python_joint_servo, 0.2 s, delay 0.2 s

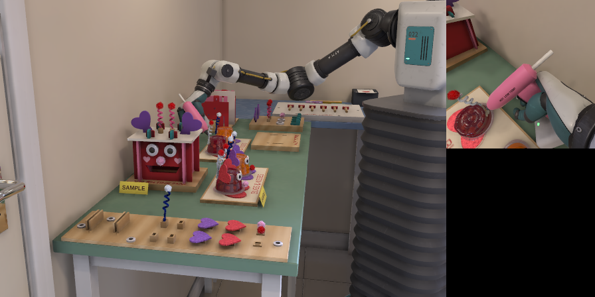R joints 23 48 80 52 -70 27, 526 -512 66, 6 38 -92, 89 -44 -12, 0, tips 10 21 124, 19 32 89, 5 32 89, -8 25 74, -16 26 84. Torso joints 360. Base. Camera 1346 811 434, -56 -78 -27, -81 58 0
arm.servo_j([0.408, 0.834, 1.402, 0.906, -1.222, 0.471])
arm.gripper.move(0.000)
arm.move_thumb(0.010, 0.021, 0.124)
arm.move_index(0.019, 0.032, 0.089)
arm.move_middle(0.005, 0.032, 0.089)
arm.move_ring(-0.008, 0.025, 0.074)
arm.move_little(-0.016, 0.026, 0.084)
torso.move(0.360)
base.move(0.000, 0.000, 0.000)

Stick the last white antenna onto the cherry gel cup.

arm.servo_j([0.407, 0.819, 1.374, 0.896, -1.204, 0.449])
arm.move_thumb(0.010, 0.022, 0.123)
arm.move_index(0.019, 0.031, 0.085)
arm.move_middle(0.005, 0.028, 0.080)
arm.move_ring(-0.008, 0.026, 0.071)
arm.move_little(-0.012, 0.025, 0.080)
